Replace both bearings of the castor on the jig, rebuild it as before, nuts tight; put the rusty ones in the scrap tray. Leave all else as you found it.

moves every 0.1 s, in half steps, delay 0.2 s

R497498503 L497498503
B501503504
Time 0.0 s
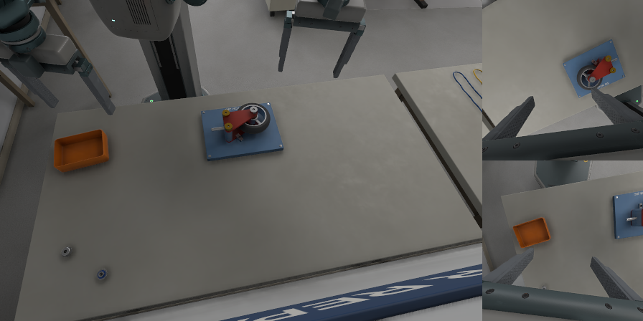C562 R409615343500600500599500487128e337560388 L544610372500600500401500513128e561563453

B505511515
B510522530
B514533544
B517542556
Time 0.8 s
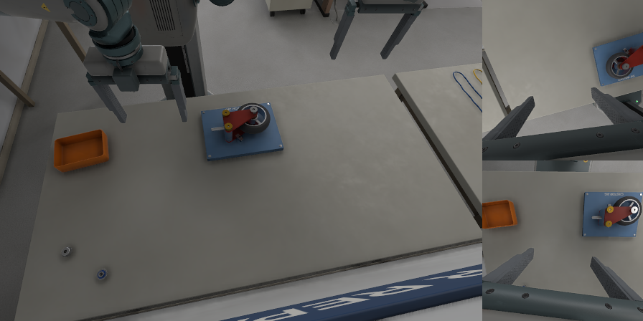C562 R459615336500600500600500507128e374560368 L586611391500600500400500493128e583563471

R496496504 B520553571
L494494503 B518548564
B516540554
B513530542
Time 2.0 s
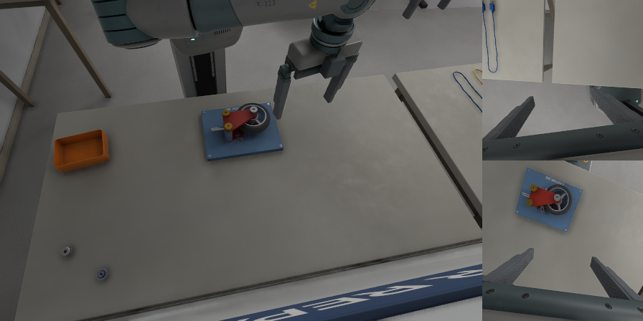C562 R539615346500600500592500538128e455560350 L642610438500600500408500462128e617563517

hold
hold
hold
L497500503
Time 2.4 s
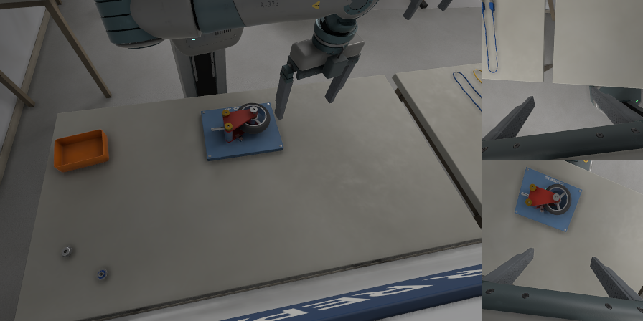C562 R540615346500600500592500538128e455560350 L643610439500600500408500462128e617563517

L499502504499502501500
L497504506499504501500
L497506509499506501500
L495508512499506501500e502510507
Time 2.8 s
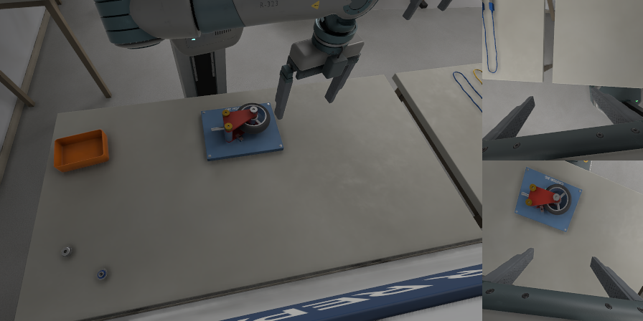C562 R540615346500600500592500538128e455560350 L643611439499600500407499462128e617564517

L493512513497508503500e500512511
L492516514496510504500e502516513
L492518514497512506500e505522513
L491522513496514507500e506526514
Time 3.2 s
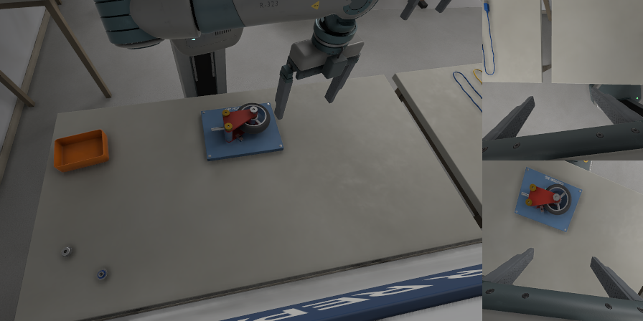C562 R540615346500600500592500538128e455560350 L643613440498600499406498466128e618566519

L488524513496516507500e506530514
L486526512495518506500e508536515
L483530512493520507500e508540515
L482532508493524507500e509542514
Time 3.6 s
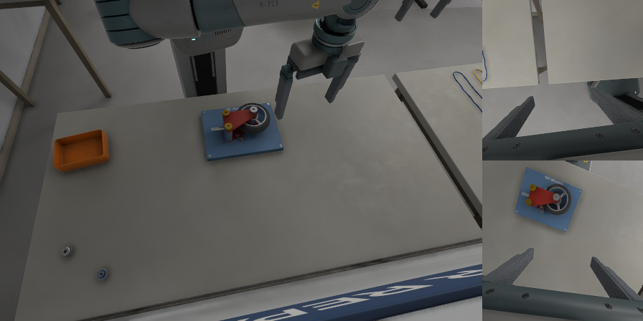C562 R540615346500600500592500538128e455560350 L641617442493600496404493475128e618571522

L477536504492526509500e510548512
L475536501492528509500e512548508
L470538497492530509500e512550505
L467538491490534507500e513554501
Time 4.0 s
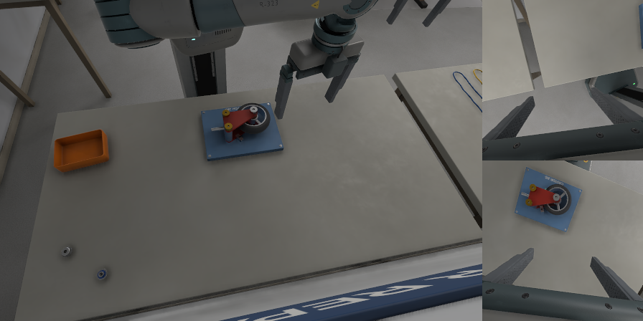C562 R540615346500600500592500538128e455560350 L639623443488599493401487489128e620578526

L464538486490536507500e515560495
L460536482488538508500e515560492
L458534478488540508500e518562484
L452532472486544506500e519562477
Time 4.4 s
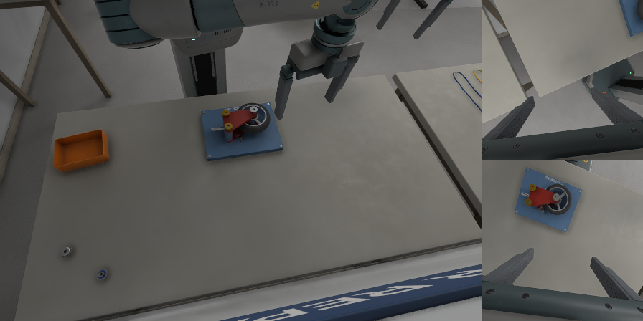C562 R540615346500600500592500538128e455560350 L633631442482598490402483511128e621587527

L449530467486546506500e520558470
L448528462486548503500e520554467
L445524460486548503500e520548458
L440520456485550502500
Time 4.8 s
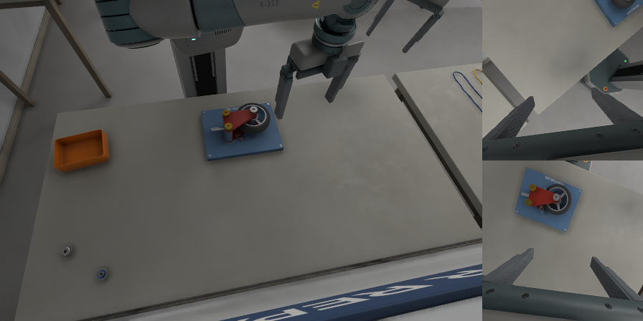C562 R540615346500600500592500538128e455560350 L626637436475596488409481537128e624597524

L439514454485552502500
Re507504501 L437510453484554499500e518536446
L436504454484554499500e516528441
L433500454484556496500e516518439
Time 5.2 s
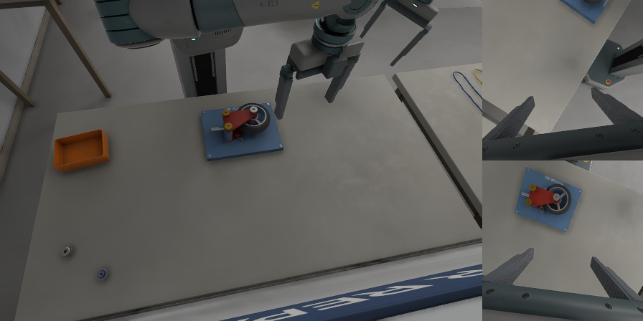C562 R540615346500600500592500538128e455560350 L616640428470595488425485565128e627604517

Re503500500 L429498453484560494500e516512433
Re506502503 L435496456486556492500e513506436
L436492460487554493500e513500436
Re507502504 L441486464488554492500e509492435
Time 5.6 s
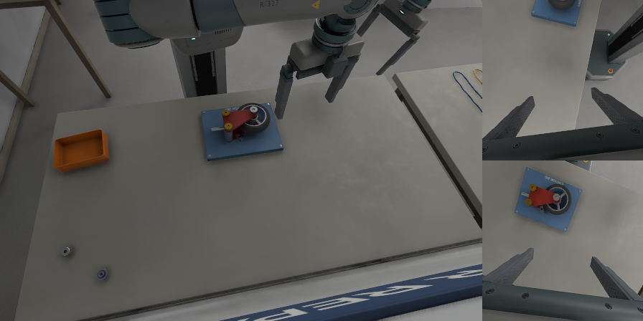C562 R540615346500600500592500538128e455560349 L605641420469594490451493587128e630608507

L442484468488552492500e509488435
Re506502503 L444484472488552489500e505480439
L447482475490550488500e504476443
L450482478491548486500e502470445
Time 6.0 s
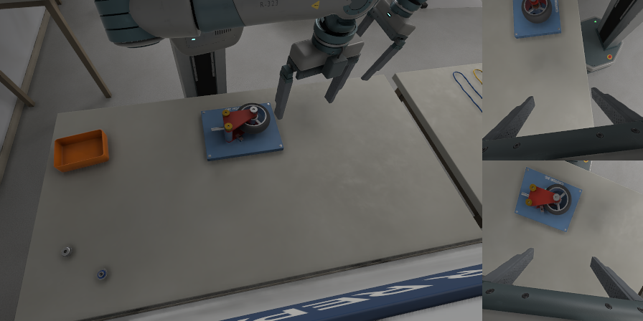C562 R540615346500600500592500538128e455560350 L595639413471595493482501598128e632607495

L454480482491548486500e499468445
L458482486494546486500e498464449
L461482489494542486500e495462452
L466482490497540486500e496458458
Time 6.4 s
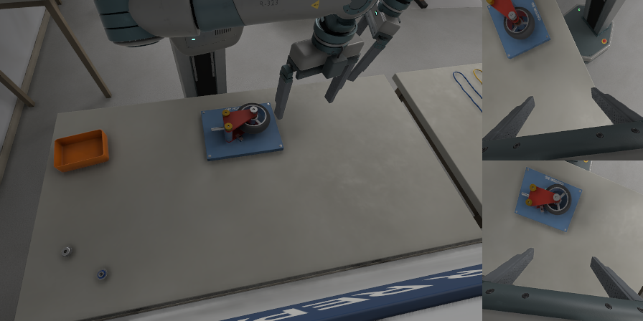C562 R540615346500600500592500538128e455560350 L587637409477597496512507599128e633602486

L470482494497536486500e494462462
L474482495497534486500e493462466
L476482497497532486500e493462472
L480484498498530487500e493466475
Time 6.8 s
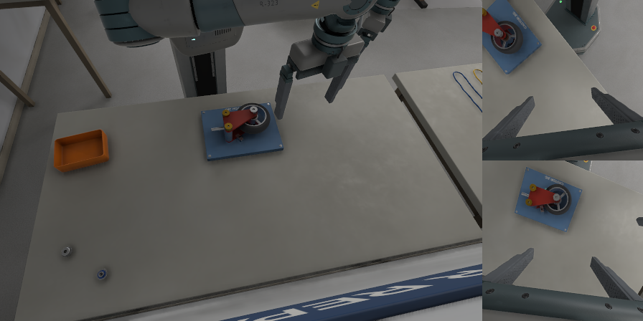C562 R540615346500600500592500538128e455560350 L581634407485599498536507593128e632595478

L482486499500526489500e492466476
L486488501500522489500e492470479
L487488502500520489500e494470486
L490488502500518492500e492472488
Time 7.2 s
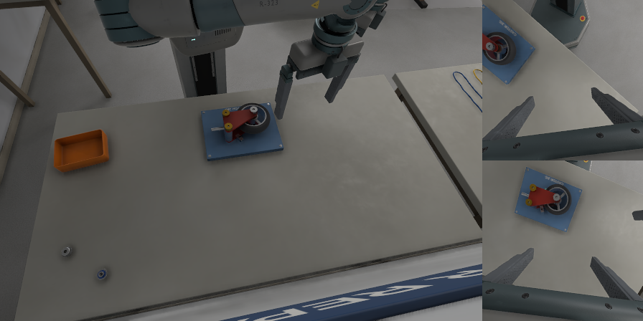C562 R540615346500600500592500538128e455560350 L578632407493600499552504585128e631589473

L492490503501514493500
L493492502500510494500
L493494502500508494500
L496494502500506497500
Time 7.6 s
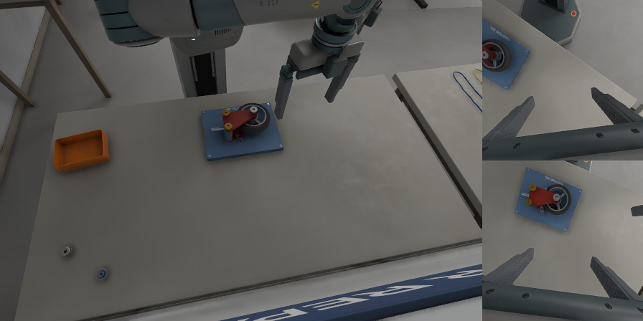C562 R540615346500600500592500538128e455560350 L577630407498600500561501579128e630584471

L496496502
Le499494501
hold
hold
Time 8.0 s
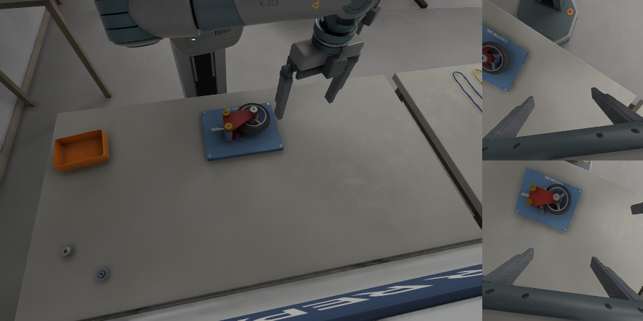C562 R540615346500600500592500538128e455560350 L577630407500600500564500577128e629583470

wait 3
L496496502
L494494503
hold
hold
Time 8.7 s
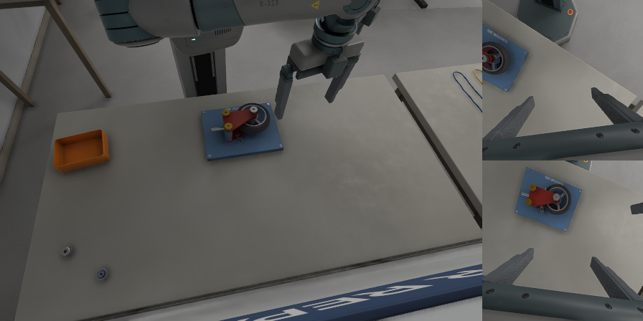C562 R540615346500600500592500538128e455560350 L576630407500600500564500577128e629582470

hold
R486502501500490500460 L487502496500512500460
R470506500500476500460 L474506492499524499460
R442514498500456500460 L450514481499540499460
R415520495501440499460 L424522470500550500460
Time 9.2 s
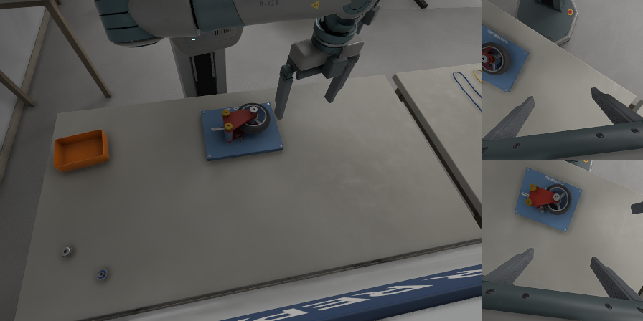C562 R540615346500600500592500539126e455560350 L576629407500600500565500576126e629581470

R388528491501430499460 L399530461500558500460
R369532491500426500474 L384536452500560500484e461490377
R361534491500424500500 L376538451500560500500e450488369
R360536493500422500500 L374540451500558500500
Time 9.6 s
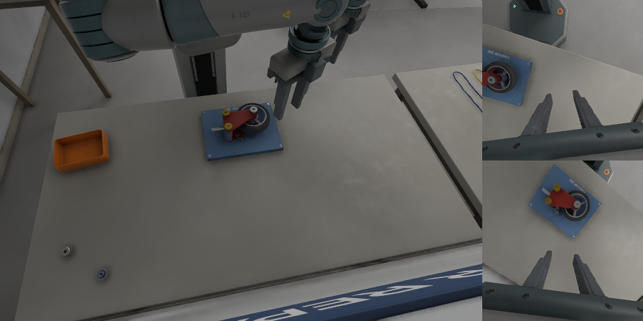C562 R527619345500600500575500566048e442564343 L565633402500600500583500556047e626580458

R360536493501422501500 L372540452499558501500
R360536493501422501500e369550482 L372540450499558501500
R358536491500422503500e367548491 L372540450499560501500
R357536493501422501500e367550499 L374538451499560501500
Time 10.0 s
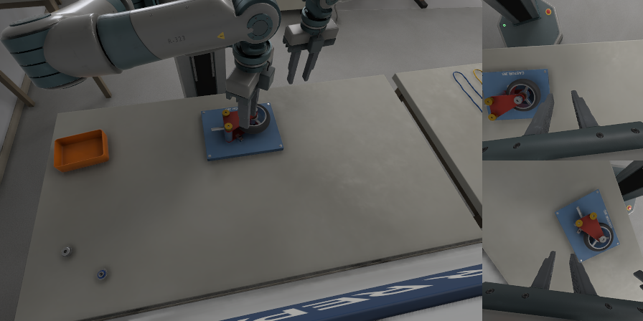C562 R503625343501600500536500593032e419572336 L544640393501600500597499523040e617579434

R358536494501422501500 L385534456499560501500
R360536493501422501500 L401532463499556501500
R361536491499422501500 L428524472499548501500
R362536492499422501500 L453514481499536501500
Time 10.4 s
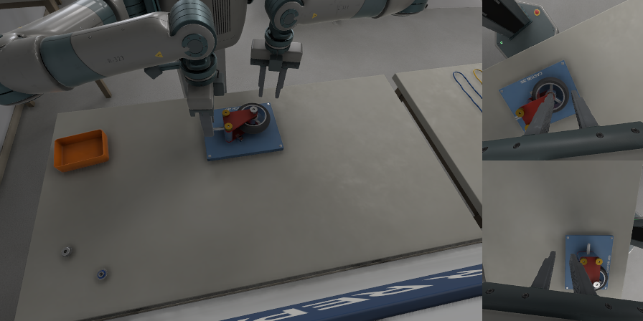C562 R478632341501600500490500599032e395580335 L522647384500600500599500486040e602582412

R361536494499422501500e370550546 L477506492499522501500
R362534492500422503500e373546554
R362534492501422501500e375546564
R365534492501422501500e382542571 L500498503500500500500
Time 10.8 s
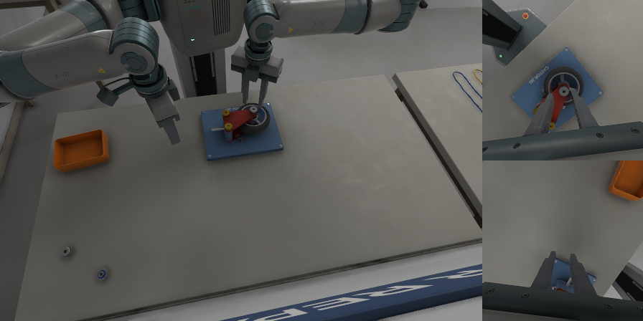C562 R454639339501600500446501584032e371590341 L512651379500600500593500462040e593585403

R375532493500424500500e394538573
R391528494499428501500
R419520499499444501500
R446512499499460501500
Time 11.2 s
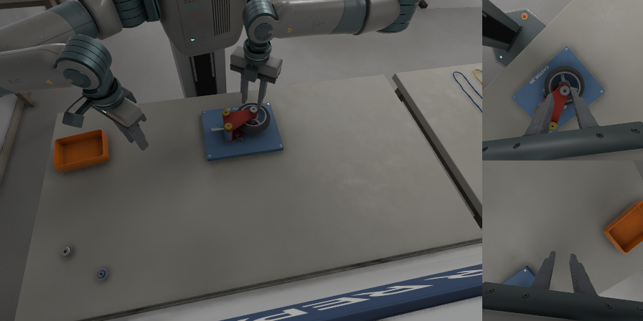C562 R430645337501600501414500550032e349597353 L511651380500600500592500461040e593585402

R475504501
hold
R499498501
hold
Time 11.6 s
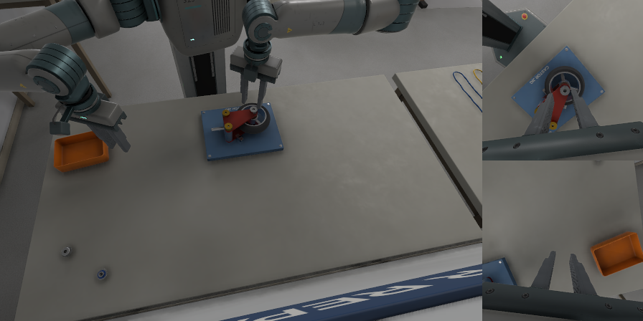C562 R418648336500600500403500524032e340601361 L511651380500600500592500461040e593585402

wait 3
R503496506 L504498504
R503496506500498500500
hold
R503496503 L503500503
